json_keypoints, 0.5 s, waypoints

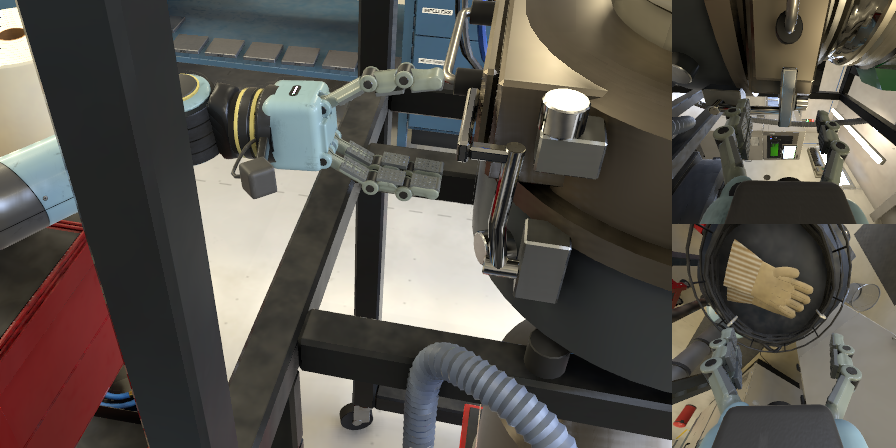R 370 -585 256, 0 0 -100, 0 -100 0, 104. L 789 106 267, 72 -69 7, -2 8 100, 80. Camera 439 -303 617, 40 65 -65, 85 -52 -1
{"right": {"points": [369.9, -584.8, 375.6, 369.8, -522.7, 255.7, 369.8, -646.7, 255.6]}, "left": {"points": [702.0, 188.5, 258.2, 787.7, 110.3, 317.0, 790.0, 102.1, 217.4]}}

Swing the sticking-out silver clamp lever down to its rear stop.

{"right": {"points": [369.3, -586.1, 375.5, 369.3, -524.1, 255.5, 369.3, -648.1, 255.5]}, "left": {"points": [677.0, 230.5, 256.9, 757.0, 149.5, 327.8, 762.9, 139.6, 208.6]}}
